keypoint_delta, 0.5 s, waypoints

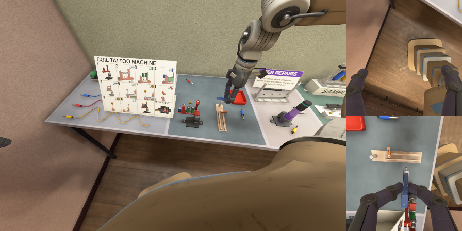R 230 358 355, 0 100 1, -12 1 -99, 3, tips 0 -8 145, 0 11 146. L -377 190 54, 0 100 0, 92 0 38, 126, tips 0 75 146, 0 -74 147. Base. Camera 1356, 0 81 59, 100 0 0

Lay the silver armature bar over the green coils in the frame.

R387462491499500493500499502t500527483i500461472 L499500500501500500501500500 B500501500
